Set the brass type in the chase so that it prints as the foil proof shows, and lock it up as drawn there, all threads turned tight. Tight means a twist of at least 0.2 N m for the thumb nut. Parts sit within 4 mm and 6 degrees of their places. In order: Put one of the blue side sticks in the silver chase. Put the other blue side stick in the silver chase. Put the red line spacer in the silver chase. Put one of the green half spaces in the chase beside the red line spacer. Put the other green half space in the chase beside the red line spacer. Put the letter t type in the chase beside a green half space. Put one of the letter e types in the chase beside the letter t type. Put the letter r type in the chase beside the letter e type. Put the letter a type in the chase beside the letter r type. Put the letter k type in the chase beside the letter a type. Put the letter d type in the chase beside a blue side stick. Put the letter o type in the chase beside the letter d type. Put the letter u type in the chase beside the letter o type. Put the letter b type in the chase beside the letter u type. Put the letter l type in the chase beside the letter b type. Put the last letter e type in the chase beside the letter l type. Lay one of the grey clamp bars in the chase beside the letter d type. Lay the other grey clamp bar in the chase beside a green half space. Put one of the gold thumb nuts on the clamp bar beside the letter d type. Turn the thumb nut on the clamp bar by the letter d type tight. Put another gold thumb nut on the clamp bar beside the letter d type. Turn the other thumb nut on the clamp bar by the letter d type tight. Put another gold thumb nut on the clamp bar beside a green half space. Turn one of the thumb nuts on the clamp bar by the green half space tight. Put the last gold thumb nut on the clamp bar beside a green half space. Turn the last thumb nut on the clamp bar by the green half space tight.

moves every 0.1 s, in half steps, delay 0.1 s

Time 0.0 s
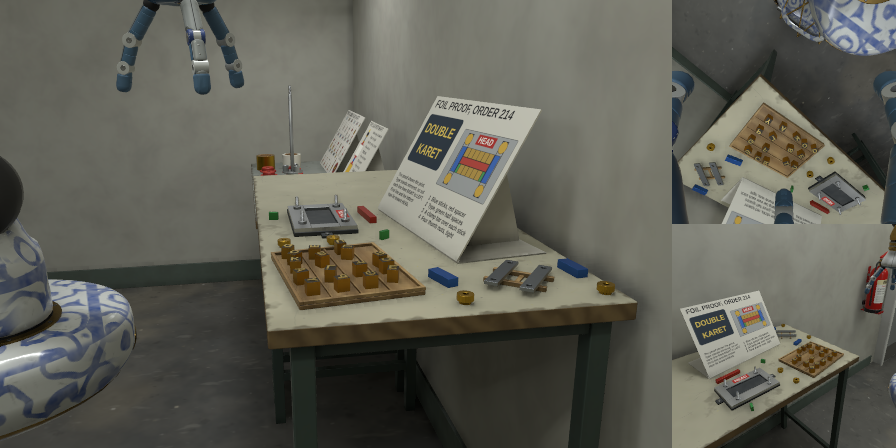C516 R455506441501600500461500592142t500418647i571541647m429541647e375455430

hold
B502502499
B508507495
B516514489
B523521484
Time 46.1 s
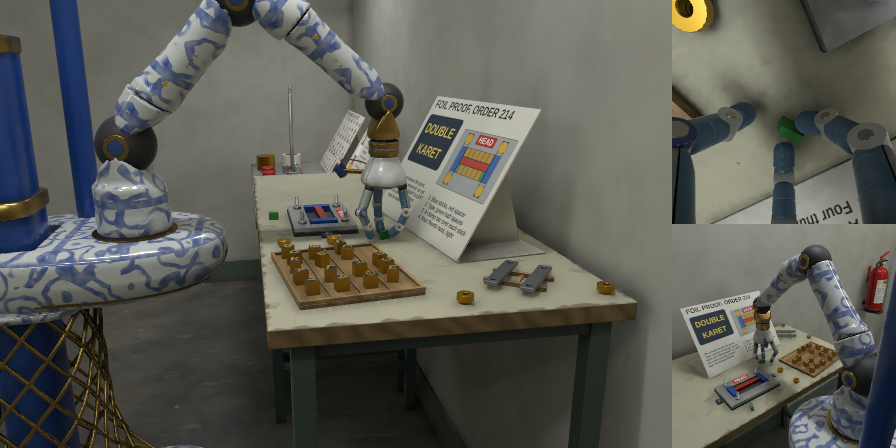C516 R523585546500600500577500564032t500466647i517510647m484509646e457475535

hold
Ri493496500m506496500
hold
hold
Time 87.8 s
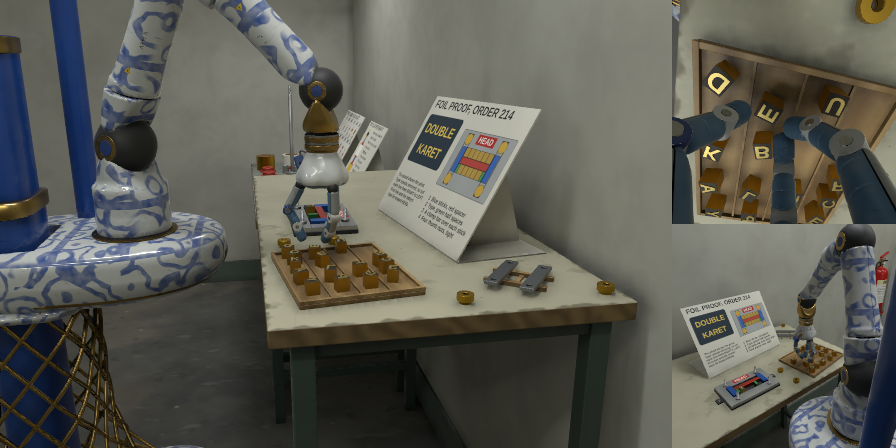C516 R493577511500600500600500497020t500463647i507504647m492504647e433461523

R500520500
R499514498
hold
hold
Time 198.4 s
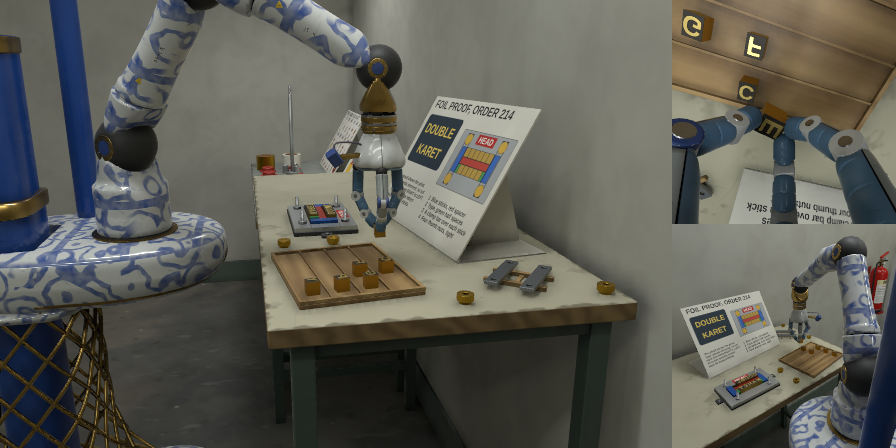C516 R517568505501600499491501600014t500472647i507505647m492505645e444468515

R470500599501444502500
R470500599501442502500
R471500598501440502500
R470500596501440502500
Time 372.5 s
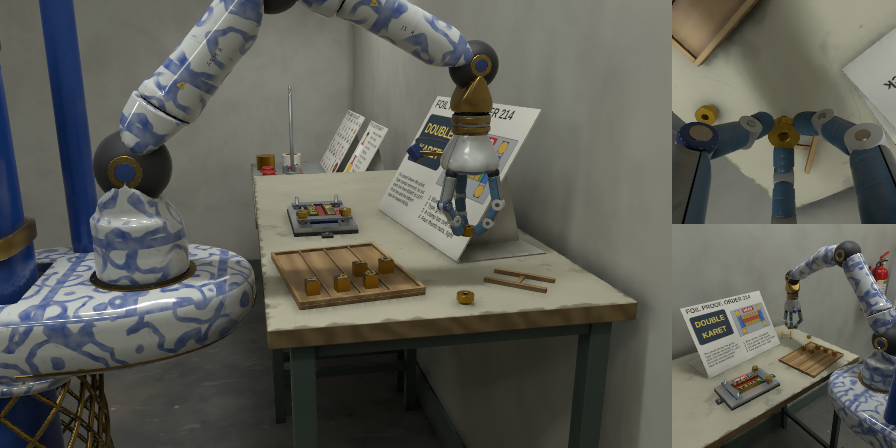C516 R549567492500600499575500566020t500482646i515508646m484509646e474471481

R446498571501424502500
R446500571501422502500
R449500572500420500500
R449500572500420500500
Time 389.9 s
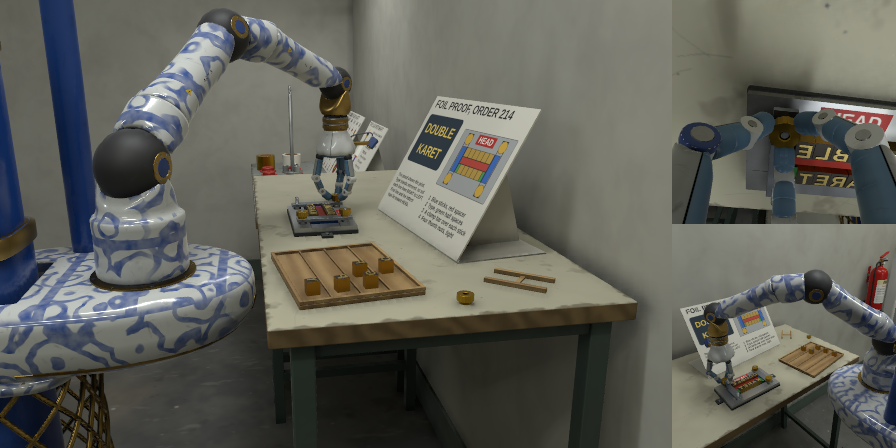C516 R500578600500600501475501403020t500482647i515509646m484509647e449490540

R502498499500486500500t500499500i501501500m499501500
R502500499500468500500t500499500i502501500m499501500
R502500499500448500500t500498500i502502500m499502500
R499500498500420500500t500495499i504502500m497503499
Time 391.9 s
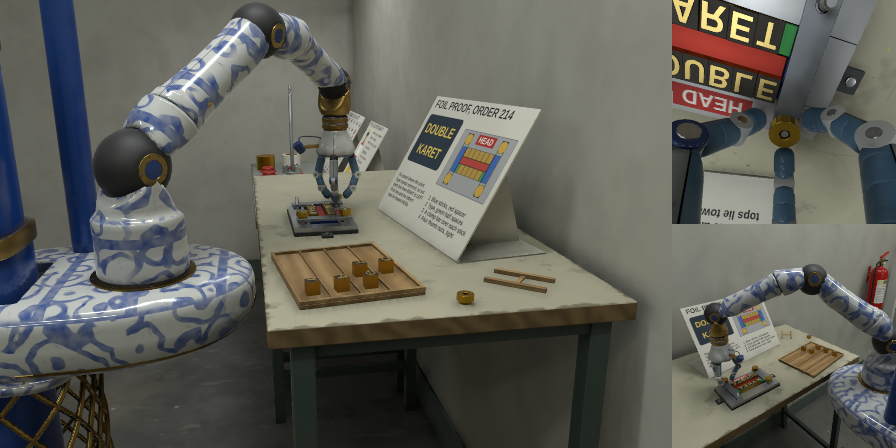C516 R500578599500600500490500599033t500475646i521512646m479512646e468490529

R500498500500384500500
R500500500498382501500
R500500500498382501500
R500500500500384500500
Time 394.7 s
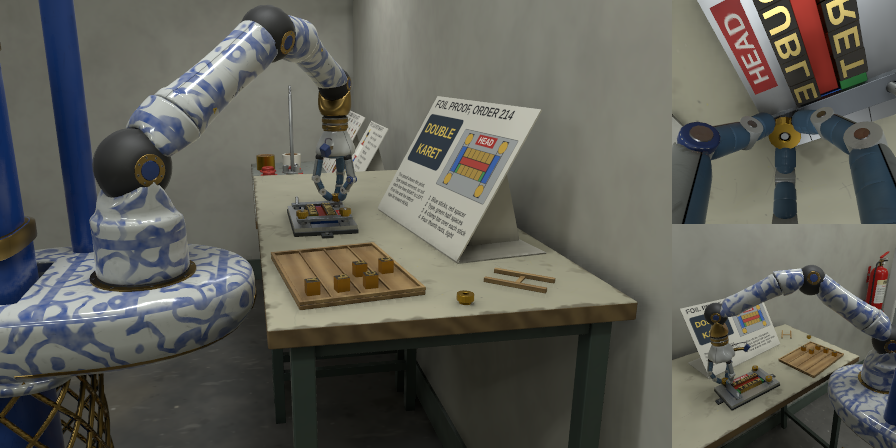C516 R500578599500600500445500584019t500483646i516507646m485510646e469490528

R501498502500616500500
R501498502500616500500
R503498500500614500500
R503498500499614498500i484498493
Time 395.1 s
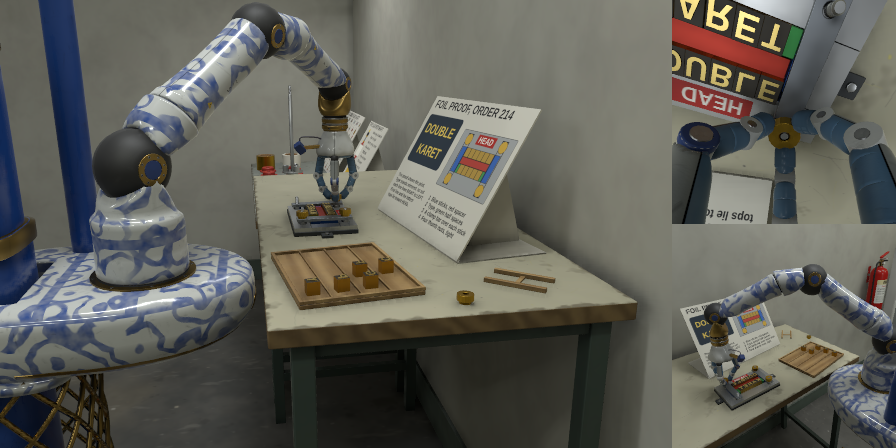C516 R499578599500600500526500597019t500483646i516507646m485510646e464489530

R503498500499616498500
R504498499500614500500
R503498498500614500500
R503498498499616498500
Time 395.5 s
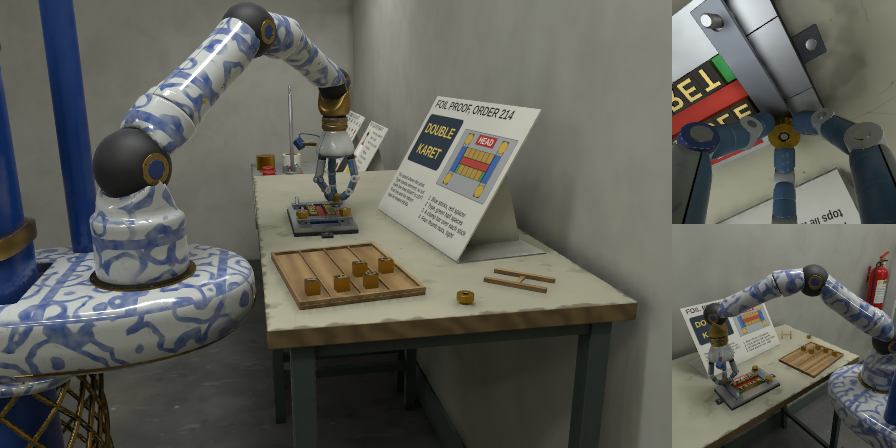C516 R499578600500600500584500555019t500483646i515507646m484510646e461489533

R503498498499614498500i483499493
R503498498499616498500
R503498498499616498500
R502498496499614498500
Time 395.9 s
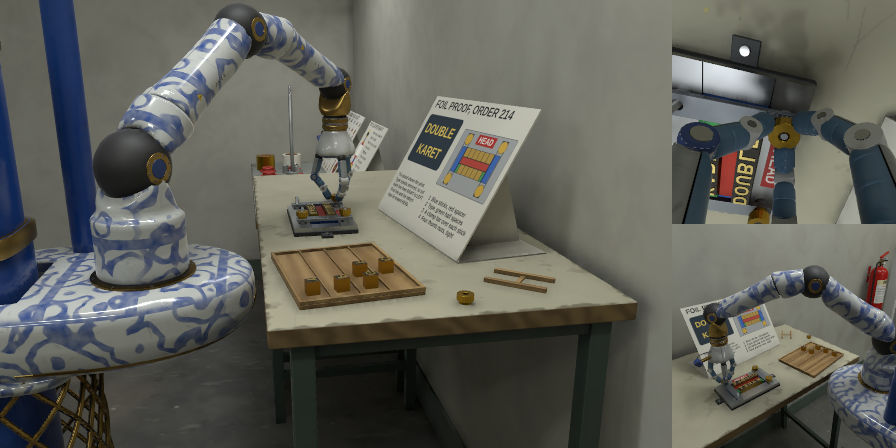C516 R500578600500600500593500464019t500483646i515508646m484509646e456489536

R502498496500614500500
R502498496500614500500
R501498494499614498500
R499498496499614498500
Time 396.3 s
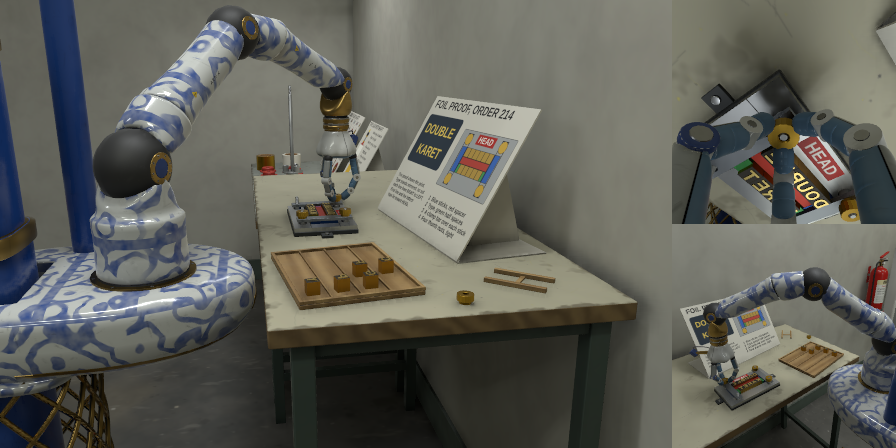C516 R500578600499600501535501406019t500483646i514508646m483509646e452490539

R499498496499606498500
R499498496498566501500
R499498498498526501500
Ri485498493m515493493
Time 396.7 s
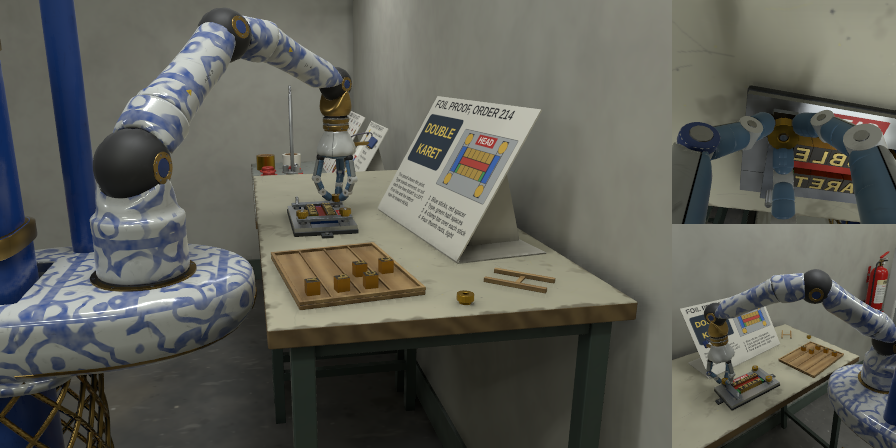C516 R500578600500600501475500403019t500483646i514508646m483509646e449491540

R498498497
Rt500507497i487498494m514494494
Rt500508496i485497493m516493492
R499498498500500500500
hold
Rm515493493
hold
R499498498500500500500
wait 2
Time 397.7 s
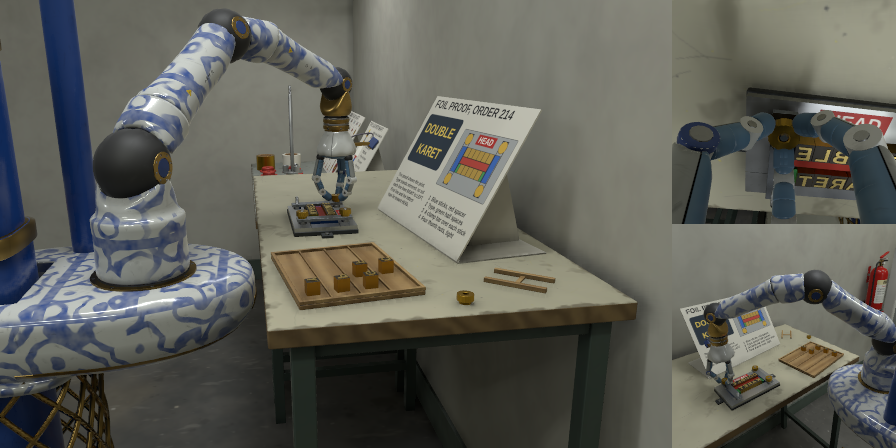C516 R500578600500600501474501403019t500483646i514509646m483510646e449491540

hold
Rt500507497i487496494m515494493
R499498498500496500500t500503499i493499497m507497497
R498498497500494500500t500499500i500501500m500500501
R498498497500490500500i501501500m499500500
R499498498500484500500t500499500i501501500m499501500
R499500498500468500500t500499499i501501499m498502499
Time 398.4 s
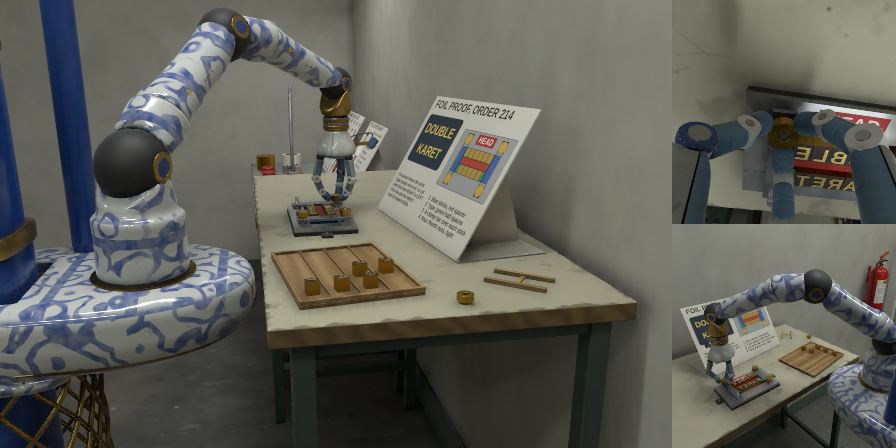C516 R500578599500600501478501402022t500481646i515509647m482509647e449490540

R499500498500448500500t500498499i502502499m497502499
R499500498500420500500t500497499i503502500m497502500
R500498500500398500500m499501500
R500498500500386500500t500498500i503501500
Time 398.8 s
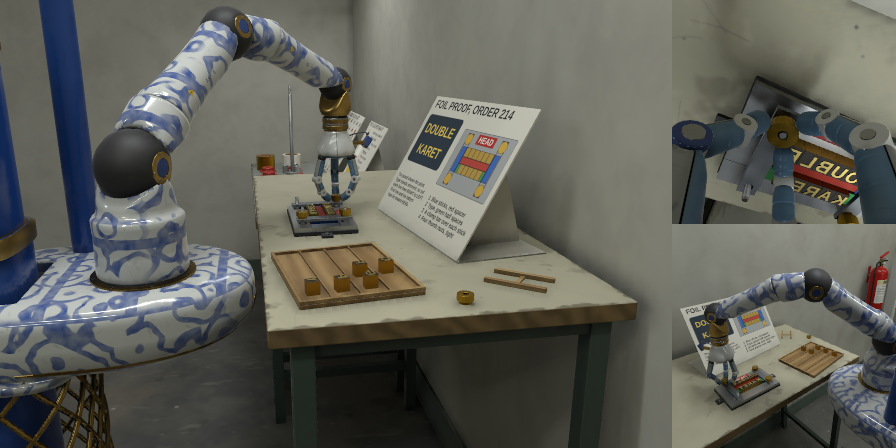C516 R500578599500600500515500401028t500479646i517511646m479511646e451490539

R500500500500384500500t500499501i503501500
R500500500500384500500t500499501
R500500500501384502500
R502498499501382502500
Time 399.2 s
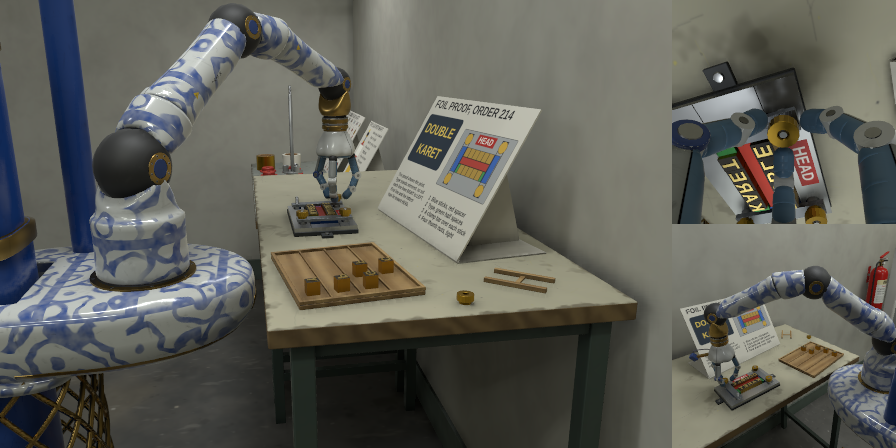C516 R500578599500600500589500455032t500476646i521512646m479512646e456489535

R502498499500384500500
R500500500500384500500
R500500500500382500500
R500500500500384500500
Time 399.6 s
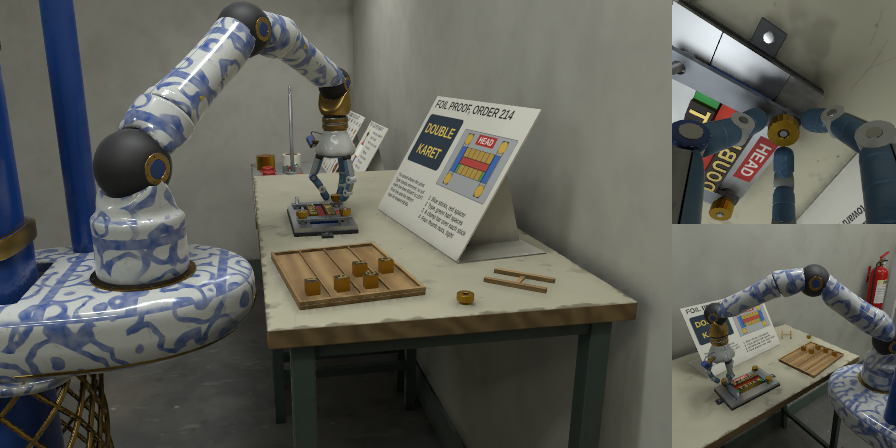C516 R500578599500600500596500528032t500476646i521512646m479512646e460488533

R500500500498384501500
R500500500500384503500
R500500500501382502500
R500498500500382500500
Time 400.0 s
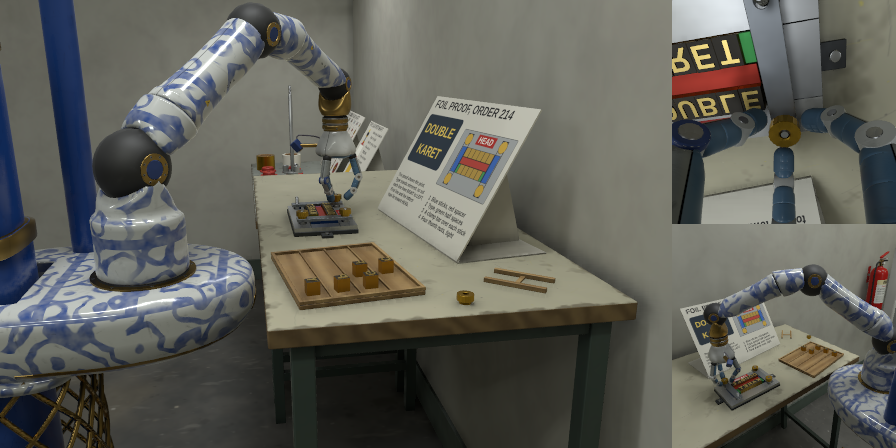C516 R500578599500600500532500595032t500476646i521512646m479512646e466489530

R500498500500384500500
R500500500500384500500
R499500498500384500500
R499500498500382500500
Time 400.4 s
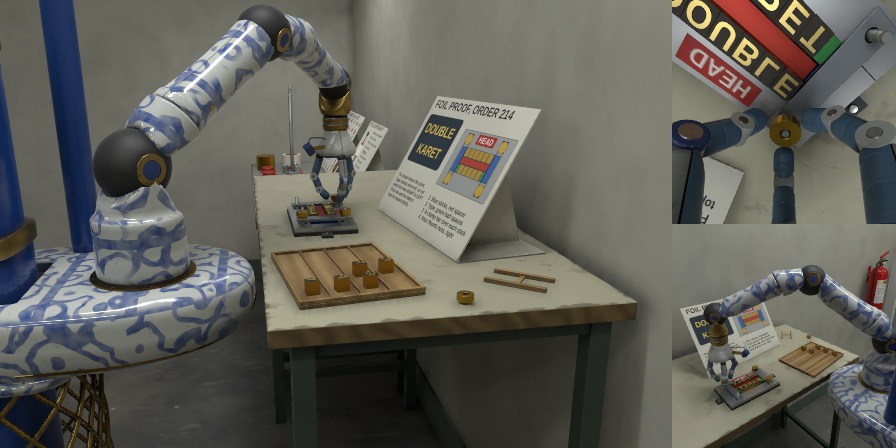C516 R500578599500600500449500586032t500476646i521512646m479512646e470491527

R500500500500386500500
R500500500500386500500
R500498500500384500500
R500500500498384501500
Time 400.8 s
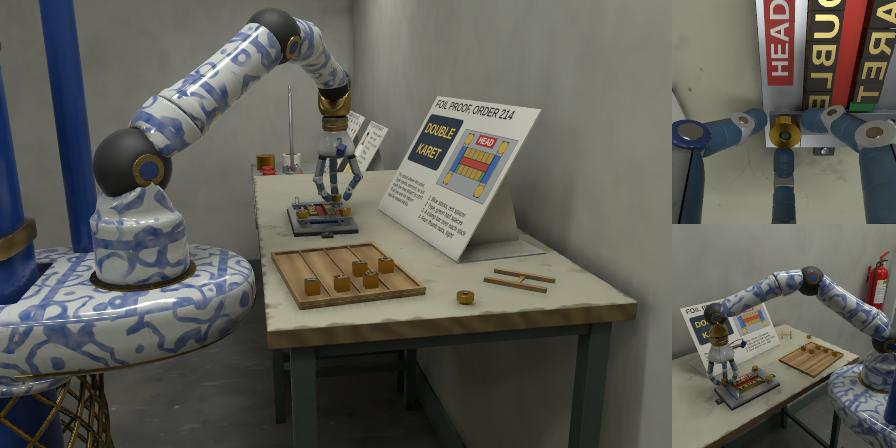C516 R500578599501600500404500528032t500476646i521512646m479512646e473492526

R500500500498382501500
R500500500501382502500
R499500498501390502500
R500498500500430500500
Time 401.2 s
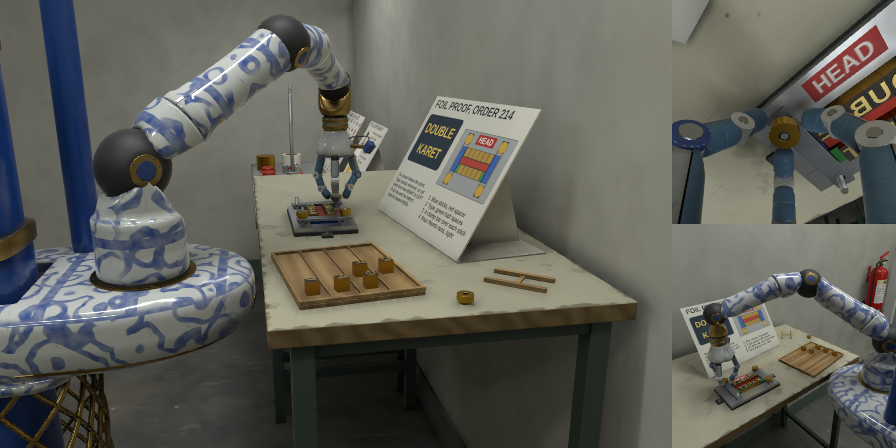C516 R500578599500600500422500438032t500476646i521512646m479512646e478496523

hold
hold
hold
R500500500500504500500t500505500i497498500m504498500
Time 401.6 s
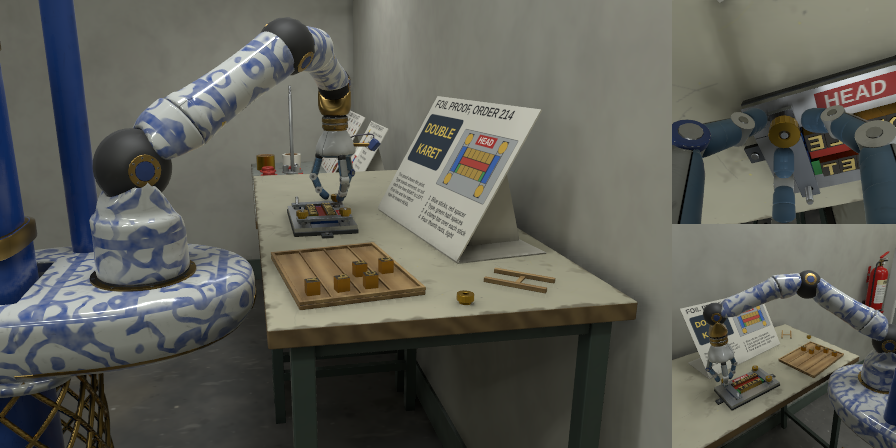C516 R500578599500600500436500423032t500476646i521512646m479512646e479496523

R500500500500508500500
R499500498500518500500t500505500m504498500
R500500497500528500500t500505500i497498500m504498500
R502500499500544500500t500501500i497498500m502499500
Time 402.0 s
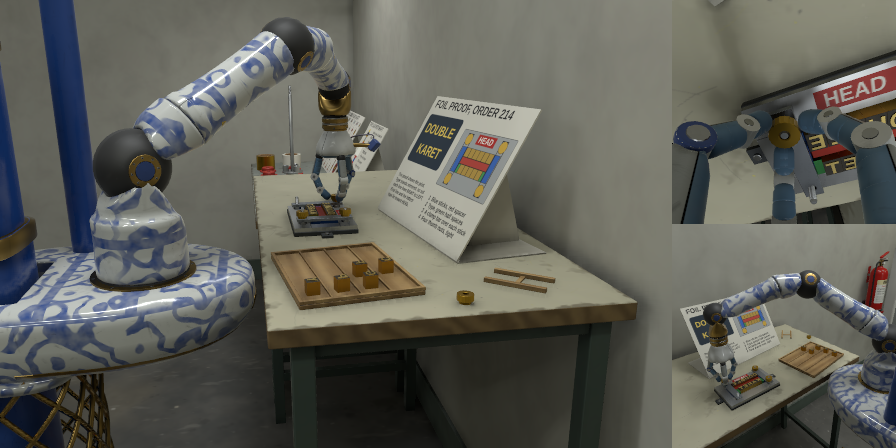C516 R500578599500600500429500430025t500481647i518511646m482510647e478495523

R500500500500560500500t500500499i497498501m499500500
R500500500500584500500i496498501m499500500
R500498500502604499500t500505498i497499498m505497498
R500498500502612499500t500509497i492496495m510494495
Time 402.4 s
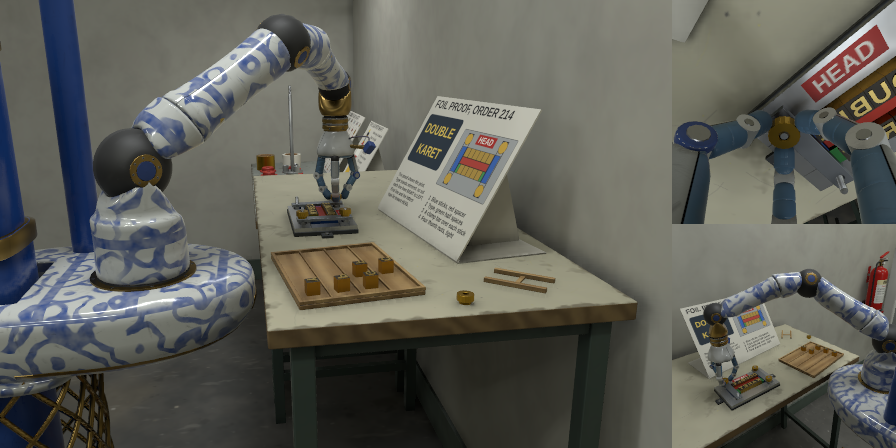C516 R500578599500600500404500474023t500481646i517508648m482511647e475493525

R500500500500614500500t500512496i487494492m515491493
R500498500498614501500i486494493m514491493
R500498500500614500500
R498498501500616500500i486495493m513490493
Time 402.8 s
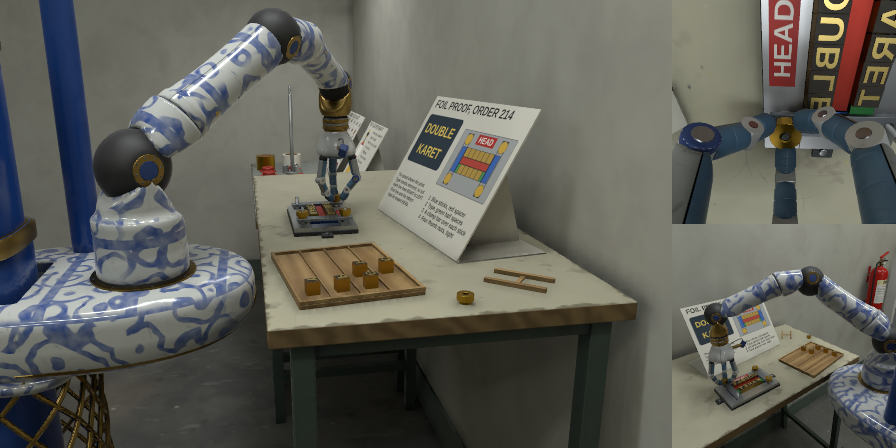C516 R500578599500600500416500554019t500484646i517507646m485511646e471491527

R498498501500614500500
R500498500500616500500i485496493
R500498500500614500500
R501498502500614500500
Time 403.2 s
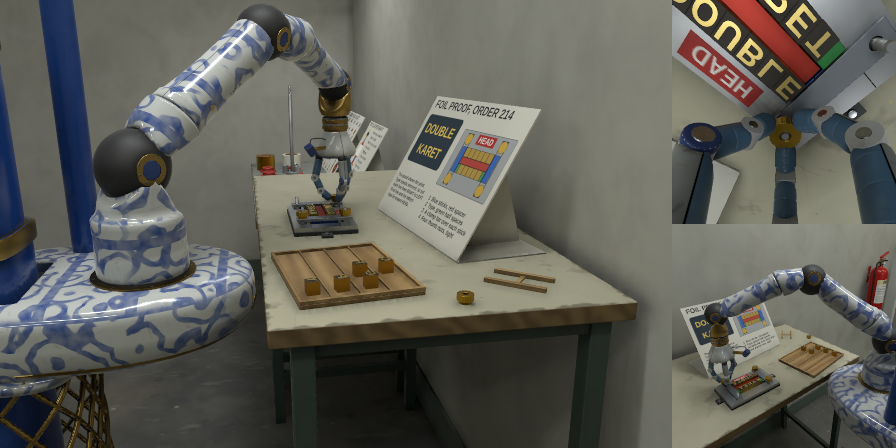C516 R500578599500600500474500597019t500484646i517507646m485510646e468490528

R501498502500616500500
R503498500500614500500
R503498500500614500500t500510495i486497494
R503498500499616498500
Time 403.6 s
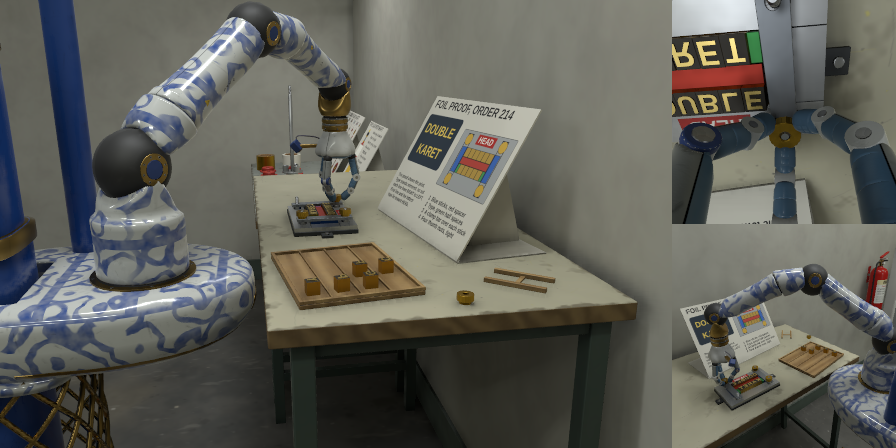C516 R499578599500600500563500578019t500484646i517507646m485510646e462489532

R503498500499614498500
R504500499500614500500
R503498498500614500500
R503498498499614498500
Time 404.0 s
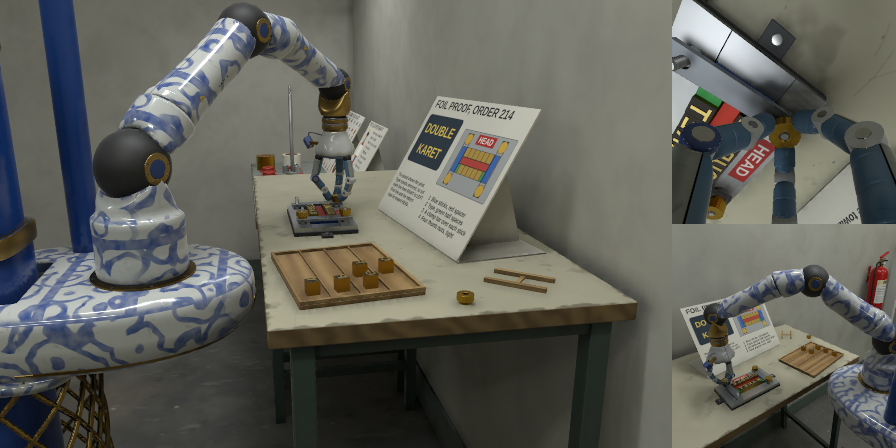C516 R499578600499600500600501506019t500484646i516507646m484510646e458489535

R503500498499614498500
R503498498499612498500
R503498498499616498500
R502498496499614498500t500511495i486498494
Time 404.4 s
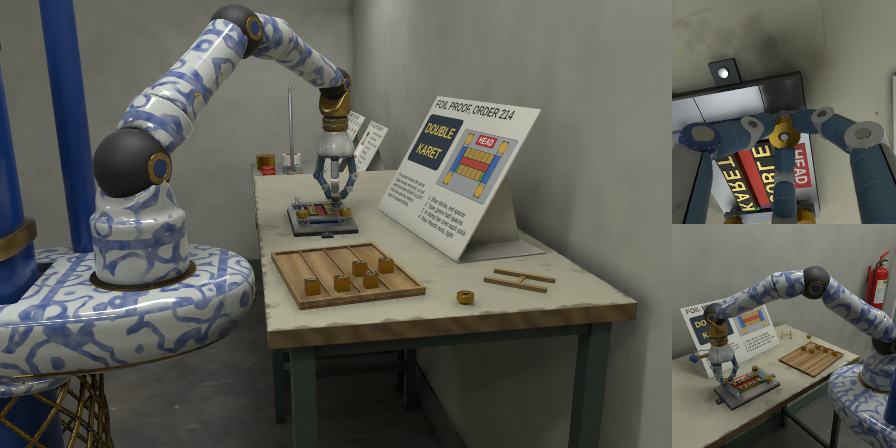C516 R500578600499600500571500430019t500484646i516507646m484510647e454490537

R502498496499616498500
R502498496500616500500
R502498496500608500500
R502498496499568498500
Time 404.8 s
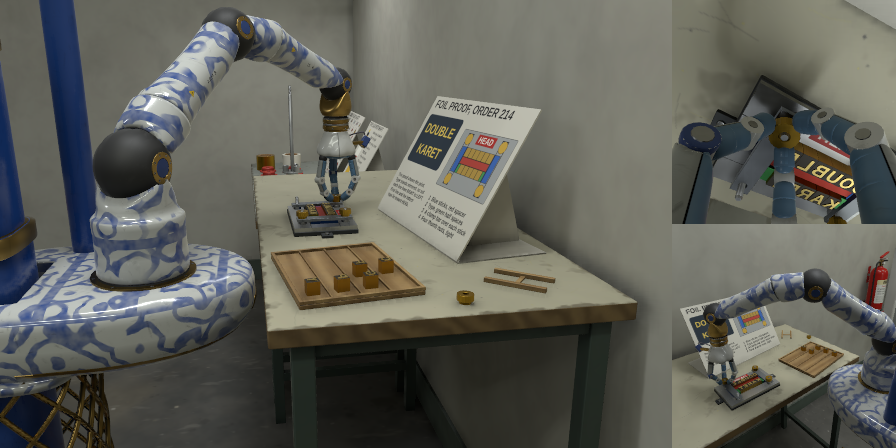C516 R500578600500600501505501400019t500484646i516508646m484510647e451490539

hold
R499498496
Ri488497495m515492492
Rt500508496i491498496m511494494
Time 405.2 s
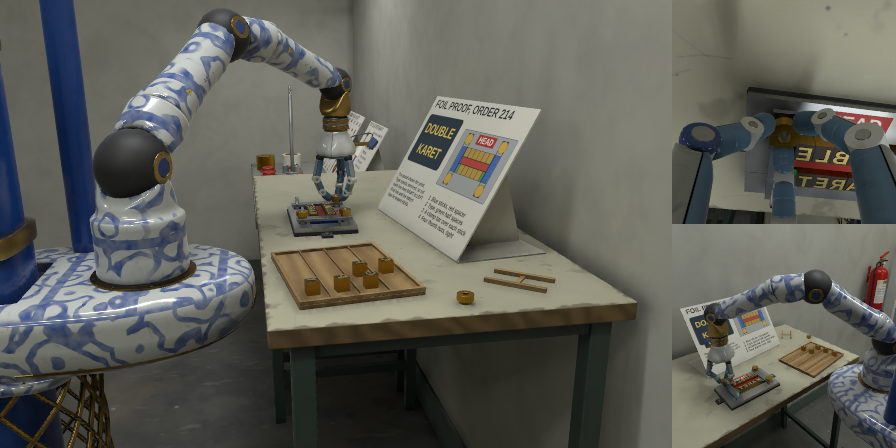C516 R500578600500600501475501403019t500484646i516508646m483510647e449490540

Rt500503499i497499499m504498499
R500498497500494500500t500499500i500501500m499500500
R500498497500490500500t500499500i501501500m499501500
R500500497498484501500t500498500i501501500m499501500
R499500498498468501500t500498500i502501500m499501500
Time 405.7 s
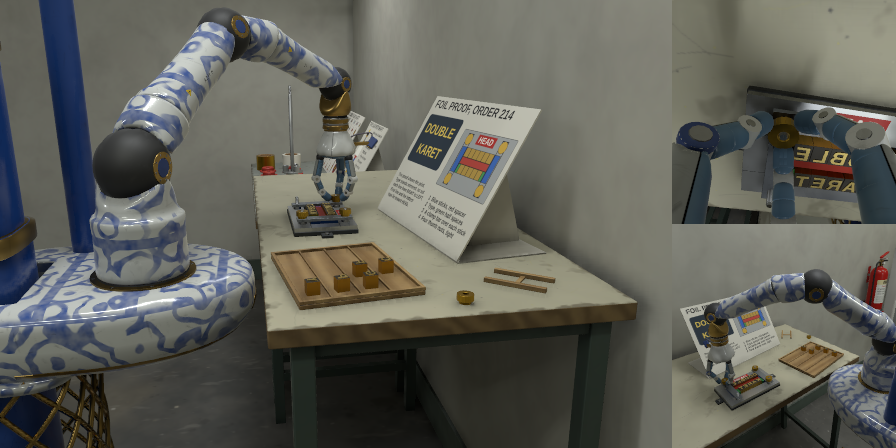C516 R500578599500600500481500402023t500481647i517509646m481510647e449490540

R499500498500448500500t500496500i504502500m497502500
R499500498500420500500t500495500i504503500
R499500498500400500500t500495499m498501499
R500500500501388502500t500498499
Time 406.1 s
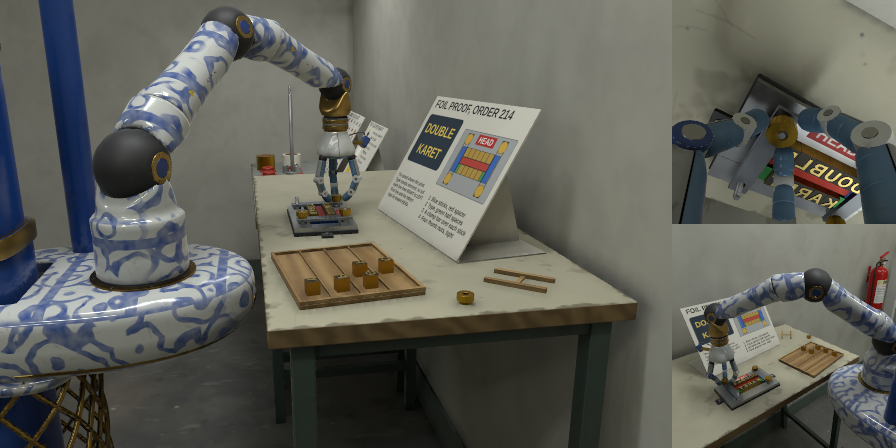C516 R500578599500600500534500406032t500476647i520511646m479512647e452490538

R500498500501386502500t500499500
R500498500500386500500t500501500
R500500500500386500500
R500500500501386502500t500501500
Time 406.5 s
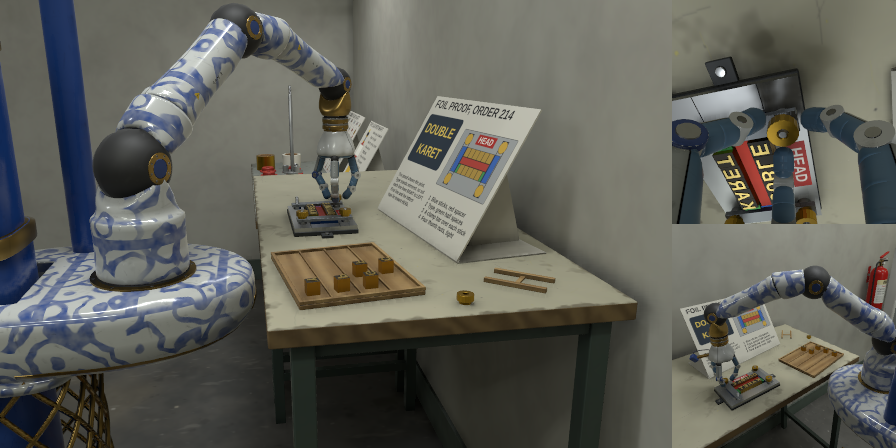C516 R500578599500600500588500453033t500475646i521512647m479512646e455489536

R500500500501386502500
R500498500500386500500
R500498500500386500500
R500500500501386502500
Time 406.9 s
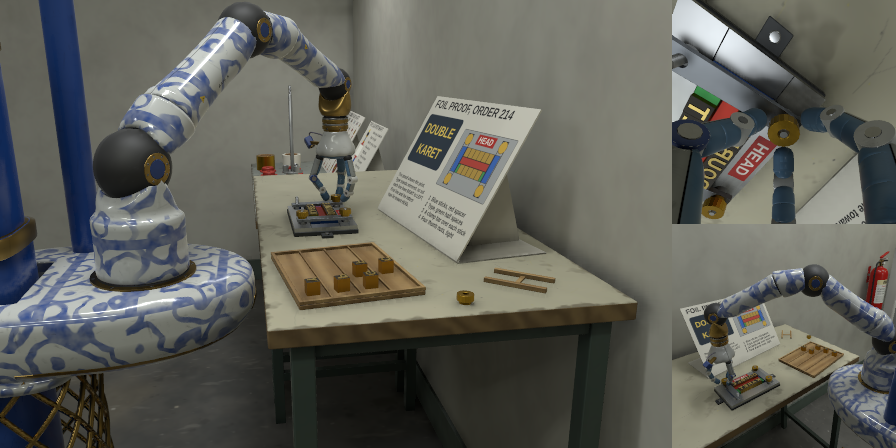C516 R500578599500600500590500544032t500476646i521512647m479512646e461489533

R502500499501386502500
R500500500500388500500
R499500498500388500500
R499500498500386500500
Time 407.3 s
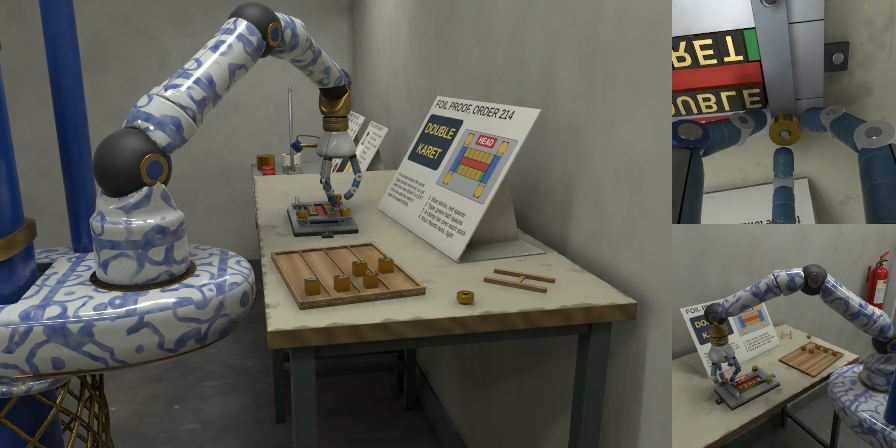C516 R500578599500600500538500593032t500476646i521512647m479512646e464489531

R500500500500386500500
R500500500500386500500
R500498500500388500500
R500498500500388500500
